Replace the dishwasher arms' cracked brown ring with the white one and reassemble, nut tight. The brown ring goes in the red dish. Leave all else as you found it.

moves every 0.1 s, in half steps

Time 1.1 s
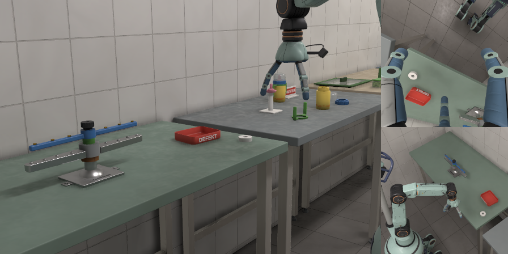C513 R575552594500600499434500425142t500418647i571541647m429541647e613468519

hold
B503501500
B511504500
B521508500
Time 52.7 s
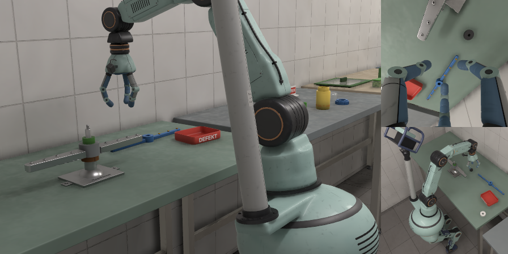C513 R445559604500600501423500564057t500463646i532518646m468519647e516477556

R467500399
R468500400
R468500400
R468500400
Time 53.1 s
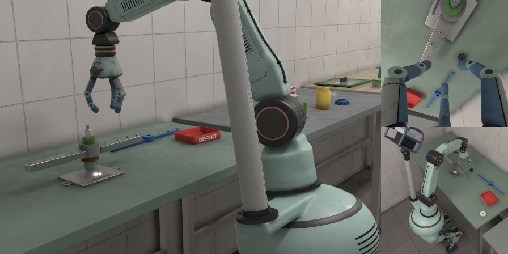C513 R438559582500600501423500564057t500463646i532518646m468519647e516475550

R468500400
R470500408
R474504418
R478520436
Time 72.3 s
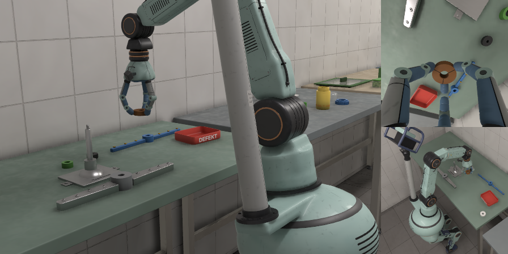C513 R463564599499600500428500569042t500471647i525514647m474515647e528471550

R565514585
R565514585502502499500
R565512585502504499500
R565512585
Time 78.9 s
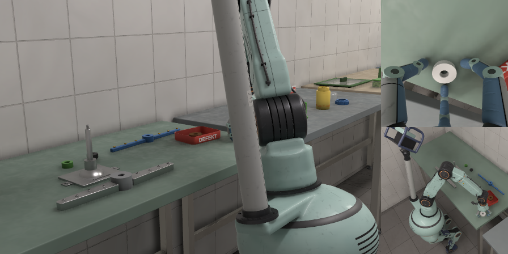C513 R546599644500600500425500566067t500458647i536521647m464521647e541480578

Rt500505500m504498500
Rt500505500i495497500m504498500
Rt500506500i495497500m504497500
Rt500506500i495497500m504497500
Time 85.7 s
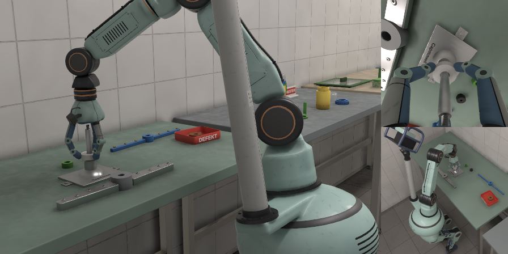C513 R430586555500600500425500566041t500472646i524514646m473515646e505480546

R500512500
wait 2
R500500500t500505498i493495498m507496498
R500498500t500499500i499500500m500499500
Rt500498500i502501500m498501500
R500494500t500496500i503502500m496502500
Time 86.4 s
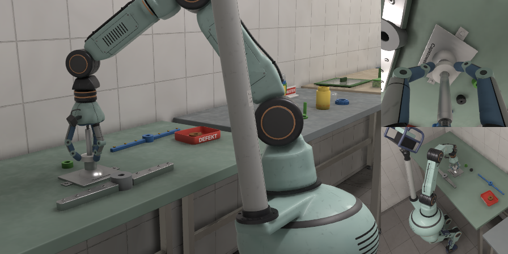C513 R430587555500600500425500566045t500470647i525515647m472515646e504480546

R500482500t500489500i510506500m491506500
R500466500t500478500i519511500m482511500
R500444500t500482500i516509500m487508500
R502426499
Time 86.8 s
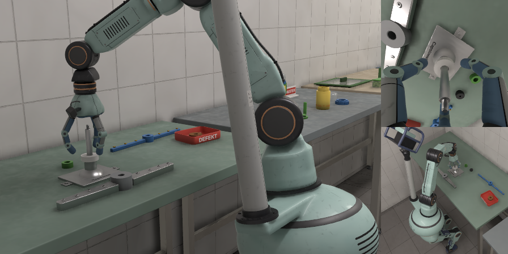C513 R430579555500600500425500566079t500452647i540523647m458524647e507478545

R502416499
R504416495
R517430485
R534452470
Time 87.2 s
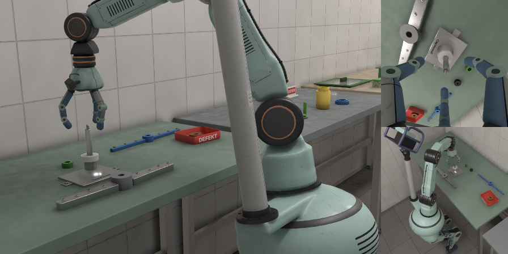C513 R431562553500600500425500566085t500449647i544525647m456525646e514474543

R550476456
R562496444
R569518440
R568538443
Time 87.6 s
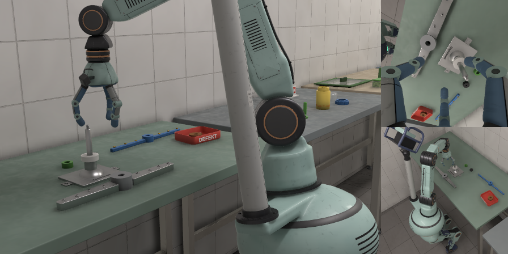C513 R444561542499600500425499566085t500449647i544525647m456525646e526470541

R552564455
R535584469
R516588484
R506580494
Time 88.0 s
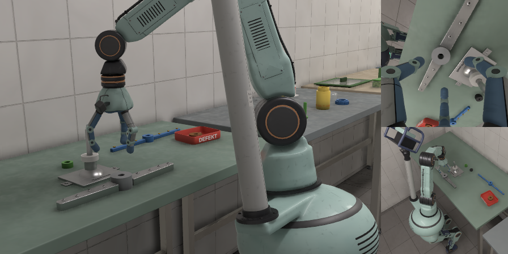C513 R452577535500600500425500566085t500449647i544525647m456525646e527469540

R500560500
R500540500
R500520500
hold
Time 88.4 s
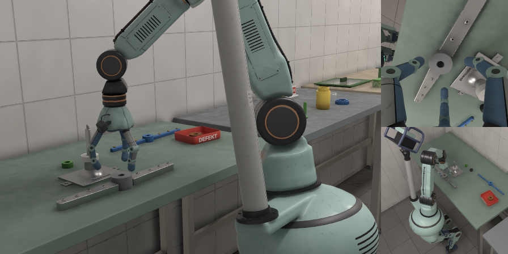C513 R453586535500600500425500566085t500449647i544525647m456525646e522471540

hold
R500512500
R502526499
R500536500
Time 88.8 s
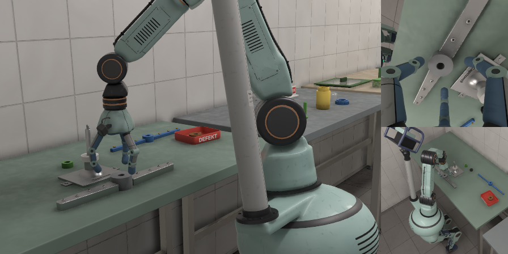C513 R453589535500600500425500566085t500449647i544525647m456525646e520472540

R500538500
R500534500
R500526500
R500514500
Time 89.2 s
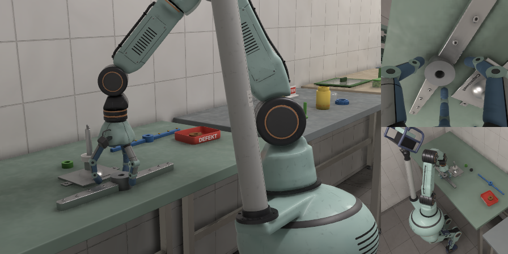C513 R453596535500600500425500566085t500449647i544525647m456525646e515474540

hold
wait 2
Rt500505500i496498500m505498500
hold
Rt500505500i496498500m504498500
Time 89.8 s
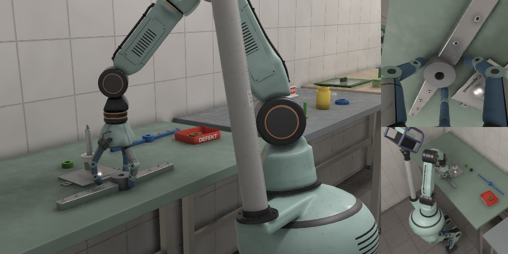C513 R453597535500600500425500566079t500452647i542524647m459524646e515474540

Rt500505500i496497500m504497500
Rt500505500i496497500m504497500
Rt500505500i496497500m504497500
Rt500499500i495498500m504498500
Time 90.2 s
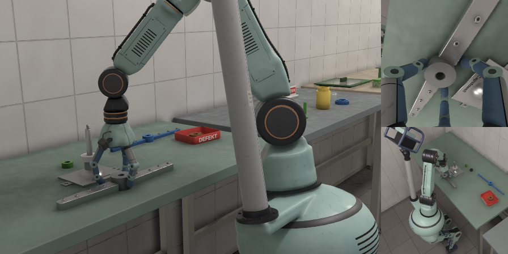C513 R453597535500600500425500566069t500457647i537521647m463521646e515474540

Rt500498500i495498500m504498500
Ri495498500m504498500
Ri495497500m504498500
Ri495497500m504498500
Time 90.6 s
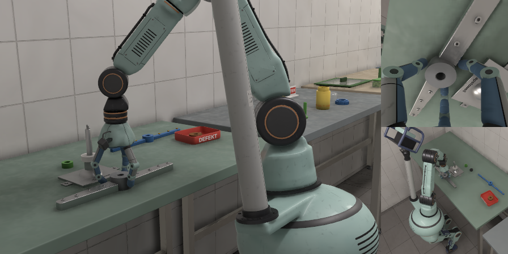C513 R453597535500600500425500566064t500455647i532519647m467519647e515474540

Ri495497500m504497500
Ri498499500m504497500
Rt500504499i496497498m503498499
Rt500510498i490494496m509495497
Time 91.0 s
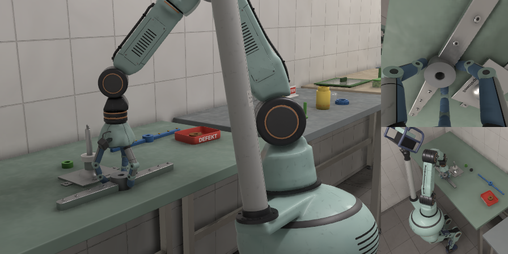C513 R453597535500600500425500566058t500456647i528517647m471517647e515474540

Rt500516496i483489492m516490493
Rt500519496i481488492m519488492
R500500500i487488494m514488494
R500492500t500522495i487487494m513488494
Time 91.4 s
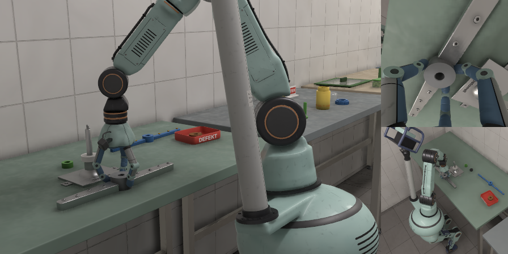C513 R453597535500600500425500566047t500458646i521515644m478516644e515474540

R500476500t500521495m513487494
R500452500m512486494
R500430500
R502410499t500520495i488486493
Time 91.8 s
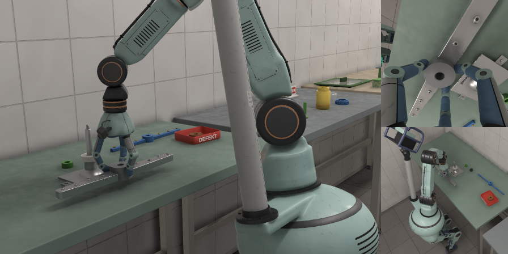C513 R453588535500600500425500566047t500458646i521515645m478516645e521471540

R500398500
R496396505i489485493m512485493
R485396514
R468410529
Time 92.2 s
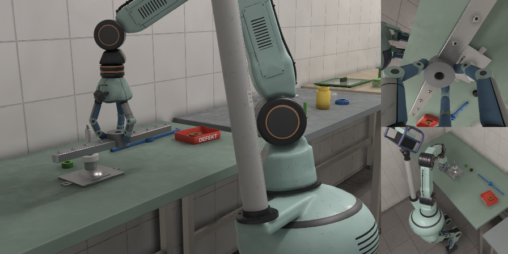C513 R451566536500600500425500566047t500458647i521514645m478515645e531468540

R449432547m510485493
R434456561
R427480565
R431494560i490486494m510485494
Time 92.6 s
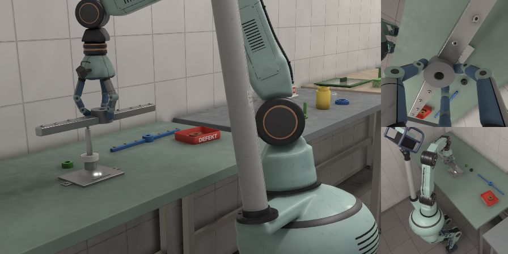C513 R438555548500600499425501566047t500457647i521514645m478514645e522471542

R443498553
R458504539
R474510523i491486494m509484494
R487512510
